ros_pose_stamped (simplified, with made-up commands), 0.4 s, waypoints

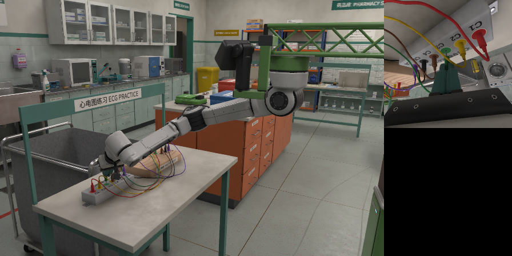R 1008 147 101, 55 -34 -77, 54 84 1, 5. Base. Camera 245 1114 625, 35 -90 -26, -93 -37 1
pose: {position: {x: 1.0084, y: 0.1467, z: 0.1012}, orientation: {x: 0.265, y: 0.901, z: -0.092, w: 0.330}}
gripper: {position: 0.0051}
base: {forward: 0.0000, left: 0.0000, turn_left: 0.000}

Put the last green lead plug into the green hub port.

pose: {position: {x: 1.0074, y: 0.1467, z: 0.0908}, orientation: {x: 0.265, y: 0.901, z: -0.092, w: 0.330}}
gripper: {position: 0.0003}
base: {forward: 0.0000, left: -0.0001, turn_left: 0.000}
